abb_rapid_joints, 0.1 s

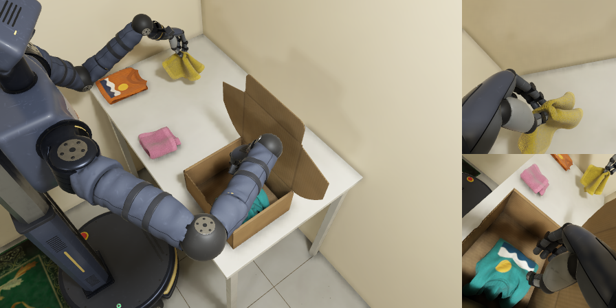R joints 84 69 -95 97 114 -69 -71, 467 -320 968, 1 -14 -99, -4 99 -14, 30, tips 15 24 124, 21 69 126, 4 70 125, -13 70 121, -28 72 109. L joints 27 24 -9 104 16 -83 40, 615 280 972, 17 -20 -96, -92 -39 -8, 7, tips 13 -35 124, 21 -57 126, 4 -58 125, -13 -51 121, -27 -53 109. Torso joints 747. Base. Camera 79 -804 1933, 34 48 -81, 81 -58 0
T_ROB_R: MoveAbsJ [83.8,68.7,-94.5,96.9,114.5,-68.6,-71.4], vmax, fine, tool0;
T_ROB_R: g_MoveTo 30.2;
T_ROB_R: Set_thumb [15.3,24.3,124.4];
T_ROB_R: Set_index [21.1,69.4,125.6];
T_ROB_R: Set_middle [4.3,69.5,125.4];
T_ROB_R: Set_ring [-12.6,69.8,121.3];
T_ROB_R: Set_little [-27.8,71.7,109.2];
T_ROB_L: MoveAbsJ [26.5,24.0,-8.7,103.8,15.9,-83.3,39.9], vmax, fine, tool0;
T_ROB_L: g_MoveTo 7.1;
T_ROB_L: Set_thumb [13.3,-35.3,124.4];
T_ROB_L: Set_index [21.2,-56.8,126.0];
T_ROB_L: Set_middle [4.4,-58.0,125.3];
T_ROB_L: Set_ring [-12.8,-51.1,121.2];
T_ROB_L: Set_little [-27.4,-52.8,109.4];
Set_torso [746.8];
Set_base [0.0,0.0,0.0];

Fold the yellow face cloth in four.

T_ROB_R: Set_thumb [15.2,24.2,124.5];
T_ROB_R: Set_index [21.1,69.3,125.6];
T_ROB_R: Set_middle [4.3,70.1,125.3];
T_ROB_R: Set_ring [-12.6,69.9,121.3];
T_ROB_R: Set_little [-27.9,71.4,109.2];
T_ROB_L: MoveAbsJ [24.5,24.4,-5.0,103.4,21.9,-78.4,37.6], vmax, fine, tool0;
T_ROB_L: g_MoveTo 0.0;
T_ROB_L: Set_thumb [16.3,-47.5,120.8];
T_ROB_L: Set_index [20.5,-49.0,123.3];
T_ROB_L: Set_middle [4.5,-54.7,124.0];
T_ROB_L: Set_ring [-12.7,-50.2,121.7];
T_ROB_L: Set_little [-27.1,-52.6,109.4];
